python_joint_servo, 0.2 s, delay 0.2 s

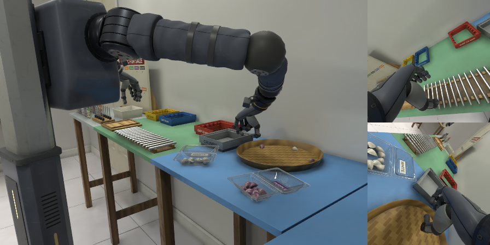R joints 66 65 -87 89 115 -47 -77, 522 -308 57, 15 -2 -99, 17 98 0, 19, tips 17 23 107, 17 71 107, 7 44 74, -10 40 66, -21 39 59. L joints 80 69 -88 142 45 -78 78, 420 220 185, 0 0 -100, -100 0 0, 60, tips 15 -10 124, 21 -84 125, 4 -84 125, -12 -85 122, -27 -87 109. Torso joints 698. Camera -387 -807 352, 73 65 -22, 66 -75 -5
right.servo_j([1.156, 1.133, -1.520, 1.548, 2.010, -0.823, -1.337])
right.gripper.move(0.019)
right.move_thumb(0.017, 0.023, 0.107)
right.move_index(0.017, 0.071, 0.107)
right.move_middle(0.007, 0.044, 0.074)
right.move_ring(-0.010, 0.040, 0.066)
right.move_little(-0.021, 0.039, 0.059)
left.servo_j([1.391, 1.200, -1.542, 2.472, 0.794, -1.366, 1.355])
left.gripper.move(0.060)
left.move_thumb(0.015, -0.010, 0.124)
left.move_index(0.021, -0.084, 0.125)
left.move_middle(0.004, -0.084, 0.125)
left.move_ring(-0.012, -0.085, 0.122)
left.move_little(-0.027, -0.087, 0.109)
torso.move(0.698)

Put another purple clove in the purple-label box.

right.servo_j([1.114, 1.003, -1.477, 1.229, 2.109, -0.848, -1.550])
right.move_index(0.017, 0.070, 0.108)
right.move_ring(-0.010, 0.040, 0.065)
left.servo_j([1.390, 1.201, -1.543, 2.474, 0.792, -1.366, 1.356])
left.move_thumb(0.015, -0.009, 0.124)
left.move_index(0.021, -0.085, 0.125)
